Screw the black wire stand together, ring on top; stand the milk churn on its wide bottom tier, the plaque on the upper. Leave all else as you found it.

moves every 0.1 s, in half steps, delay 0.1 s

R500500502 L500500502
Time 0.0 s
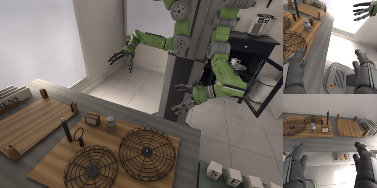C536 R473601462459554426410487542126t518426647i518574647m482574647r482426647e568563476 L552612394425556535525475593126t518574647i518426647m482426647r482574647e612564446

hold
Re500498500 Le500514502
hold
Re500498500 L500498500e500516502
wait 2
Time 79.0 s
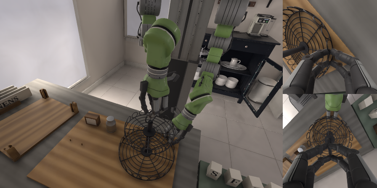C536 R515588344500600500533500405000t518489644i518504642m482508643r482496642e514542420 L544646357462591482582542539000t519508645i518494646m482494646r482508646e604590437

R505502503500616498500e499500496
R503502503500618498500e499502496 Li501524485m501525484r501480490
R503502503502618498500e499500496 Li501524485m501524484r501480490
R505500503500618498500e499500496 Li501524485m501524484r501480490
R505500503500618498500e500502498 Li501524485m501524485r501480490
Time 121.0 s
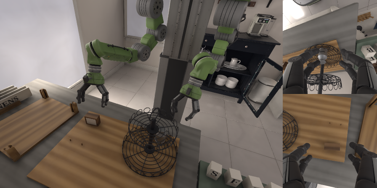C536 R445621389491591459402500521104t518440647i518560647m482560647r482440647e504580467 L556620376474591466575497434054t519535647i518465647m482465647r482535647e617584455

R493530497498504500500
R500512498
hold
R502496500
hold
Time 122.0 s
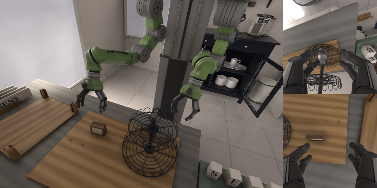C536 R444625388490591459403500522104t518440647i518560647m482560647r482440647e504581467 L556620375474591466575497434054t519535647i518465647m482465647r482535647e617584455

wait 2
R502500500
R500500490502500498500
R501500475505498497500
R507502458505498497500
R519502447505498497500
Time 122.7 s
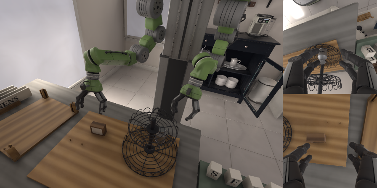C536 R445625382493592461402501521104t518440647i518560647m482560647r482440647e501580463 L556620375474591466575497434054t519535647i518465647m482465647r482535647e617584455

R536500449502500500500 L502500502
R551496461497502503500
R548496476493504504500
R534494489
R518498496496502501500
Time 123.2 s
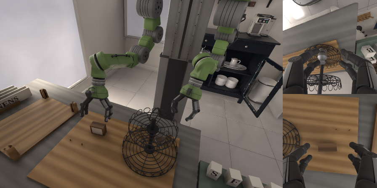C536 R455625373491591460403500523104t518440647i518560647m482560647r482440647e503580461 L557620375474591466575497434054t519535647i518465647m482465647r482535647e617584456

R506498499498500500500
hold
hold
hold
R500498502
R500504500t500507500i500495500m500496500r500505500
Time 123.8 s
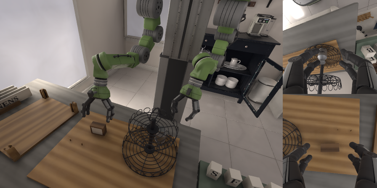C536 R456625372491591459403500523104t518440647i518560647m482560647r482440647e504580462 L557620375474591466575497434054t519535647i518465647m482465647r482535647e617584455

R499514494i500490500m500490500r500510500
R498526488r500505500
R496538482i500496500m500496500r500505500
R496544480i500497500m500497500r500503500
R496542480498500502500
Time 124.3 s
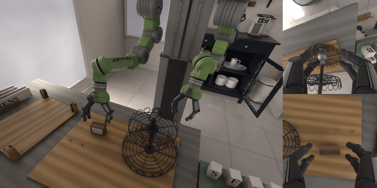C536 R455632369491591459403500523088t518447647i518551647m482551647r482448647e502582459 L557620375474591466575497434054t519535647i518465647m482465647r482535647e617584456

R499532486t500503500r500502500
R500520492t500502500i500497500m500498500r500503500
R500510498t500509500i500487500m500487500r500514500
R500502500t500501500i500498500m500499500r500502500
Rt500501500i500503500m500502500r500497500
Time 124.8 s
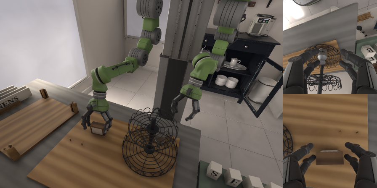C536 R454639366490591459403500523075t518452647i518543647m482544647r482457647e502583457 L557620375474591466575497434054t519535647i518465647m482465647r482535647e617584456

Rt500498500
hold
Rm500486500r500514500
Rr500514500
Rm500486500r500513500
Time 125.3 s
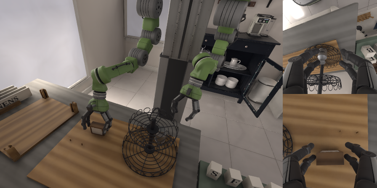C536 R454639366490591459403500523082t518451647i518549647m482542647r482457647e502583457 L557620375474591466575497434054t519535647i518465647m482465647r482535647e617584456

Rm500486499r500513499
Rr500514499
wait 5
R500494502
R502486502
R508466500
R516446501
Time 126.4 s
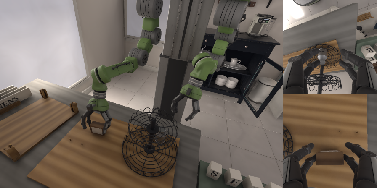C536 R454637366490591459403500523082t518451647i518549647m482540648r482459647e502582457 L557620375474591467575497434054t519535647i518465647m482465647r482535647e617584456

R531428502
R545416501
R555408501500498500500
R561408499
R563408499500498498500
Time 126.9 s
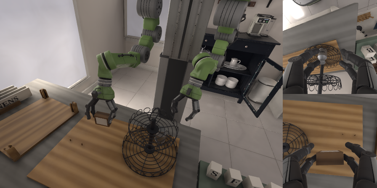C536 R465616366490590458403499523082t518451647i518549647m482540648r482459647e505577459 L557620375474591466575497434054t519535647i518465647m482465647r482535647e617584456

R565410498
R569414500e511474494
R576420500502498500500e510484490
R584426499500496500500e511490485
R589436497e513490483
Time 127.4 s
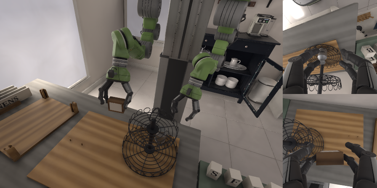C536 R483594366490590458402499521082t518451647i518549647m482540648r482459647e509571458 L557620375474591466575497434054t519535647i518465647m482465647r482535647e617585455

R596448498500496498500
R602464499
R606484500
R604502498500498498500
R584518492500496498500
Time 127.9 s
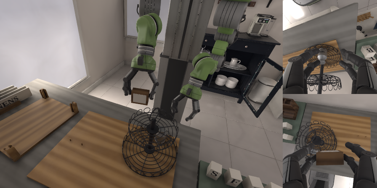C536 R510585365491590457402500520082t518451647i518549647m482540648r482459647e514568457 L557620375474591466575497434054t519535647i518465647m482465647r482535647e617585455

R560530485
R533542481
R512548481
R501548487
R497544495
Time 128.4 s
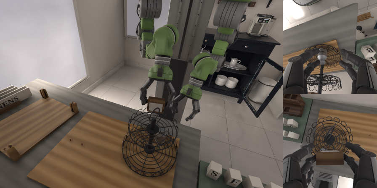C536 R521595360492590457402500518082t518451647i518549647m482540648r482459647e516572456 L557620375474591466575497434054t519535647i518465647m482465647r482535647e617585455

R498536500
R500526502 L500498502
R500514502
R500508502
hold
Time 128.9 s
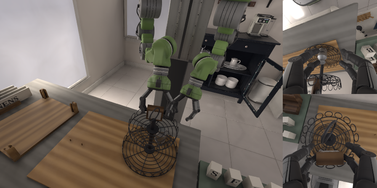C536 R521602359493590457402501518082t518451647i518549647m482540648r482459647e516575457 L557620375474591466575497434054t519535647i518465647m482465647r482535647e617585455

hold
hold
hold
hold
R499500504
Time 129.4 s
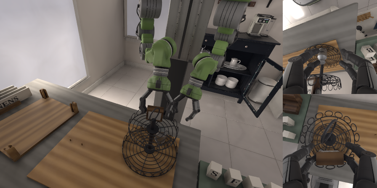C536 R521603359493590457402501518082t518451647i518549647m482540648r482459647e516575457 L557620375474591466575497434054t519535647i518465647m482465647r482535647e617585455

hold
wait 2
R500498502m500493500r500507500
R500496502m500500501r500501500
Rt500499500i500501500m500501500r500499500
Rt500498500i500502500m500501500r500498500
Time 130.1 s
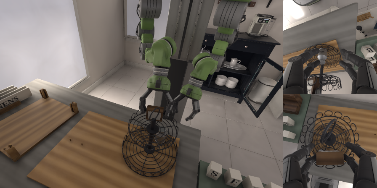C536 R521602360493590457402501518082t518451647i518549647m482542648r482458647e516575458 L557620375474591466575497434054t519535647i518465647m482465647r482535647e617585455

Rt500497500i500503500m500502499r500498500
Rr500498500
Rt500499500i500501500
Rt500501500i500499500m500506500r500494500
R501498504t500501500i500499500m500507500r500493500
R499492506t500497499i500503499m500509499r500491499
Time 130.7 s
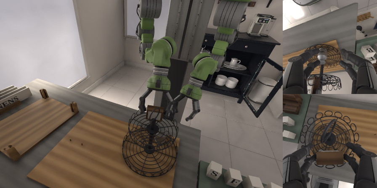C536 R521602360493590457402501518086t518449647i518551647m482548648r482452648e516574458 L557620375474591466575497434054t519535647i518465647m482465647r482535647e617585455

R500484510t500497500i500503500
R503472516i500503500
R502460520500498502500
R498454527500494502500m500501500
R491454537501488504500
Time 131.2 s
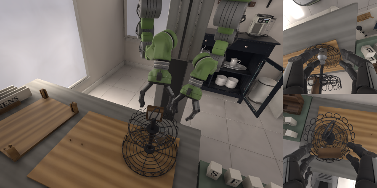C536 R521594364493590457401500516092t518446647i518554647m482554647r482446647e516572460 L557620375474591467575497434054t519535647i518465647m482465647r482535647e617585455

R478454550502474510500
R466458562505462513500
R459460568506454517500
R457464566504452518500
R466472552503462514500
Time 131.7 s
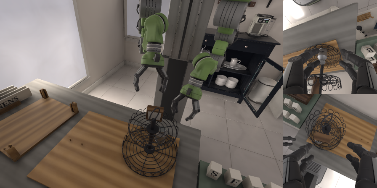C536 R512583380497590457402488482092t518446647i518554647m482554647r482446647e514569471 L557620375474591467575497434054t519535647i518465647m482465647r482535647e617585455

R479482535504474509500
R489492517
Re497532478
R500500500500500500500
hold
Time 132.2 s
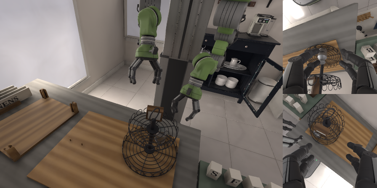C536 R509581384498591458406484470092t518446647i518554647m482554647r482446647e513569473 L557620375474591466575497434054t519535647i518465647m482465647r482535647e617585455

hold
hold
hold
hold
hold
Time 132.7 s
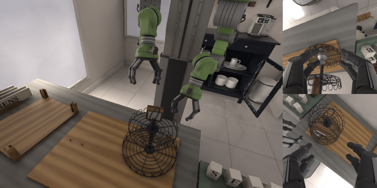C536 R509581384498591458406484470092t518446647i518554647m482554647r482446647e513569473 L557620375474591466575497434054t519535647i518465647m482465647r482535647e617585455

hold
hold
hold
hold
hold
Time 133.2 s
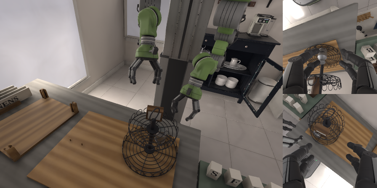C536 R509581384498591458406484471092t518446647i518554647m482554647r482446647e513569473 L557620375474591466575497434054t519535647i518465647m482465647r482535647e617585455

done
